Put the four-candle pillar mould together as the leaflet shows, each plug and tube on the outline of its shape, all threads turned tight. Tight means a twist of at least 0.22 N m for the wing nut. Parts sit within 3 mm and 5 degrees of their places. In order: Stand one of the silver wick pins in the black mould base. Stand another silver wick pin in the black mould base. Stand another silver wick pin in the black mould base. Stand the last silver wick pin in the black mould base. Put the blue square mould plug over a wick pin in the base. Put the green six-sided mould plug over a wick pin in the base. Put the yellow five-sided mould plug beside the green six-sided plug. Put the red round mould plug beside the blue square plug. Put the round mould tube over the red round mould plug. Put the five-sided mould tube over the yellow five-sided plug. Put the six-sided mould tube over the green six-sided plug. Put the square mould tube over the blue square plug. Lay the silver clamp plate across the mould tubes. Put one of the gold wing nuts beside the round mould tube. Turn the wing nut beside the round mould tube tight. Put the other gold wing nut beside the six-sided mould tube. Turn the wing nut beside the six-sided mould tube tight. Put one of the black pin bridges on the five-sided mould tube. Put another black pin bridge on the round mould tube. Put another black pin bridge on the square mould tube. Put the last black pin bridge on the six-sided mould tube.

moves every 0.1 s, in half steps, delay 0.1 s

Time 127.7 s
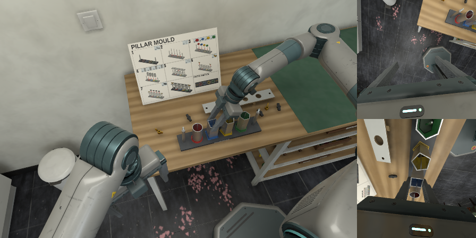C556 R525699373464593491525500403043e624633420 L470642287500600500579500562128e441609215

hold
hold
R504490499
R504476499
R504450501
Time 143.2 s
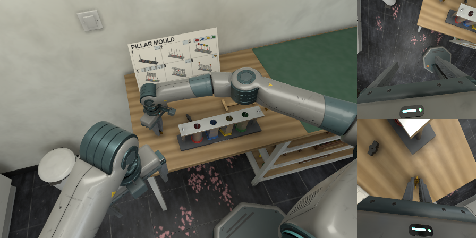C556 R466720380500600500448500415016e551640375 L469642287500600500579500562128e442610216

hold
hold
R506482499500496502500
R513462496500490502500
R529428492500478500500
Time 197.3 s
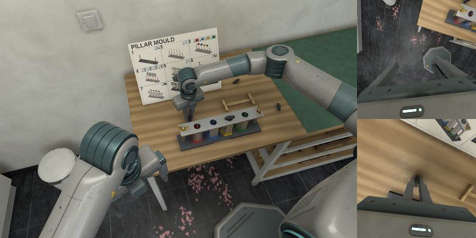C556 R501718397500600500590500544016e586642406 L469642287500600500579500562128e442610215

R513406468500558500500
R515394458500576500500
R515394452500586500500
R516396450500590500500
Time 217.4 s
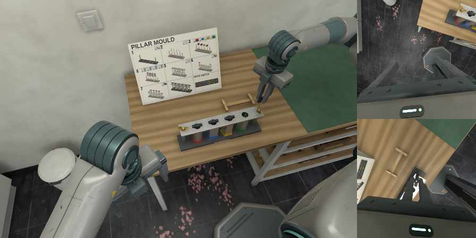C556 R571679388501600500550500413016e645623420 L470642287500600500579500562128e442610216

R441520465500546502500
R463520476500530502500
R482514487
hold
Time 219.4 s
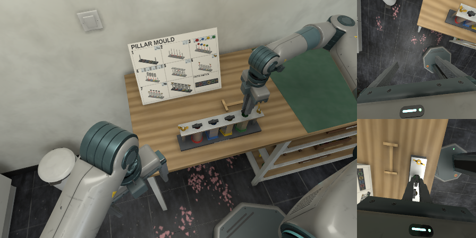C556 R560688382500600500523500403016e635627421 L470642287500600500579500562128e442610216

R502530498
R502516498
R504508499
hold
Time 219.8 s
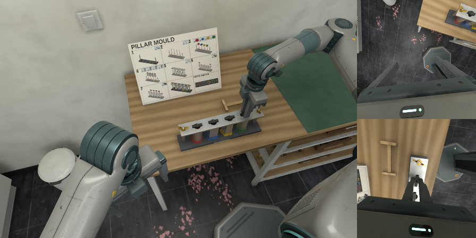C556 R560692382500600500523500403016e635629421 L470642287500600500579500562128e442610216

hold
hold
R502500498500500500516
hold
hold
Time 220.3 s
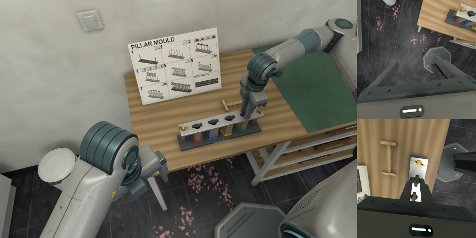C556 R560692382500600500523500403032e635629421 L470642287500600500579500562128e442610216

hold
R502490498500500500504
R503478496
R504454488500500500525
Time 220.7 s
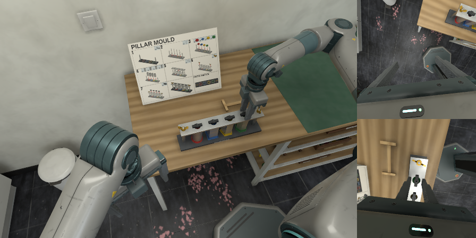C556 R560692382500600500523500403036e635629421 L470642287500600500579500562128e442610216

R507424479
R509400467500500500536
R513388455
R514394451500500500530
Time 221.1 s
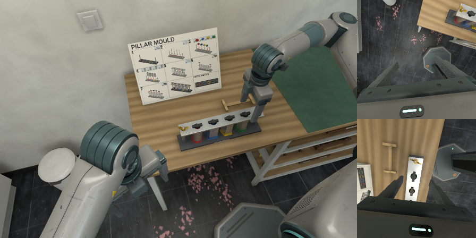C556 R561677377500600500523500403098e634620420 L470642287500600500579500562128e442610216

R513408453
R512430463500500500507
R510450473e493462495
R507470483
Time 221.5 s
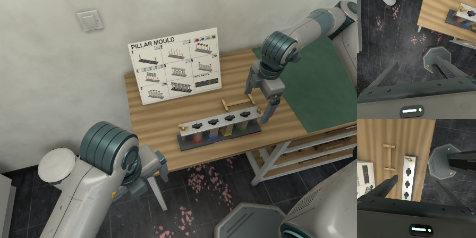C556 R563664371500600500523500403128e631611419 L470642287500600500579500562128e442610216

hold
hold
hold
hold
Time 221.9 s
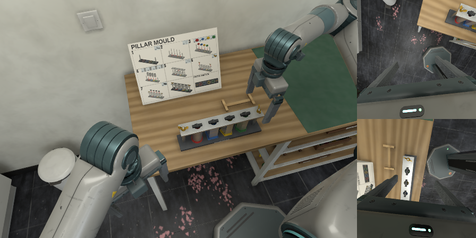C556 R563663370500600500523500403128e631609419 L470642287500600500579500562128e442610215

hold
hold
hold
hold
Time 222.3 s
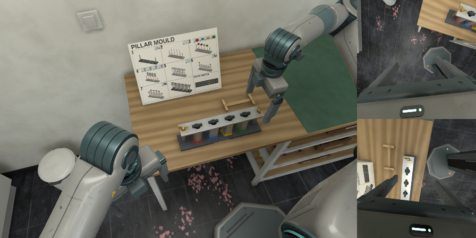C556 R563663370500600500523500403128e631609419 L470642287500600500579500562128e442610215

hold
hold
hold
hold
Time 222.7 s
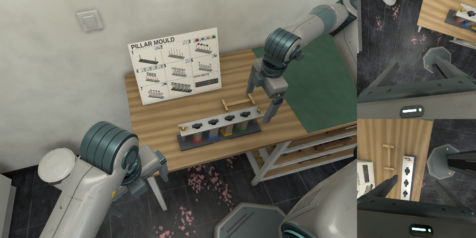C556 R563663370500600500523500403128e631609419 L470642287500600500579500562128e442610215

done
